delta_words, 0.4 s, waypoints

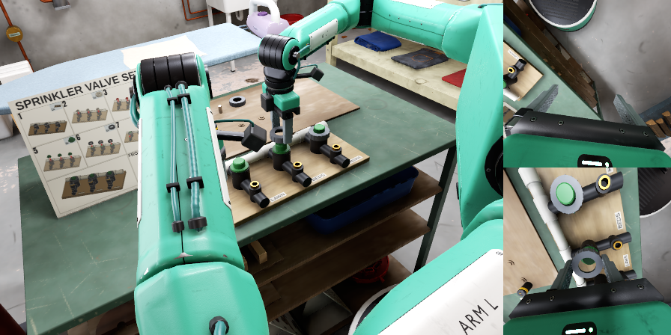R 33 509 806, -1 100 0, 38 1 -92, 55. L -105 389 400, 0 100 0, -37 0 -93, 110. Base. Camera 629, -5 61 79, 100 8 0

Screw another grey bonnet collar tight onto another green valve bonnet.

R left 3 down 5 near 6 ccw 4 close 9 L right 0 tipaway 0 B500500500
